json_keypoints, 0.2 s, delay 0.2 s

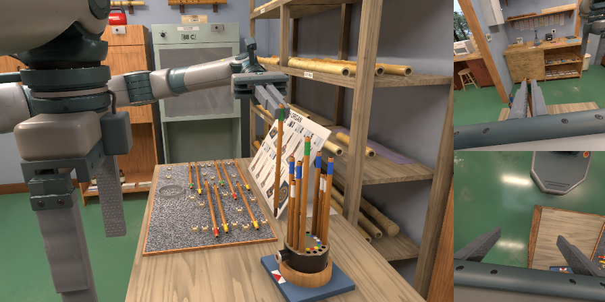R 469 -230 277, 0 0 -100, 0 100 0, 128. L 761 78 366, 7 -96 -28, -100 -7 -1, 9. Base. Camera 567 -526 489, 13 94 -31, 99 -14 -3
{"right": {"points": [469.0, -230.3, 397.5, 468.7, -304.4, 277.5, 468.7, -156.4, 277.5]}, "left": {"points": [751.8, 192.8, 399.1, 746.2, 76.8, 365.9, 774.8, 78.9, 366.1]}, "base": [0.0, 0.0, 0.000]}

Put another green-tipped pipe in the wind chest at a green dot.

{"right": {"points": [469.1, -230.9, 397.5, 468.7, -304.7, 277.5, 468.7, -156.7, 277.6]}, "left": {"points": [798.8, 144.5, 387.0, 798.8, 25.9, 366.0, 818.7, 27.6, 366.1]}, "base": [0.0, -0.1, 0.000]}
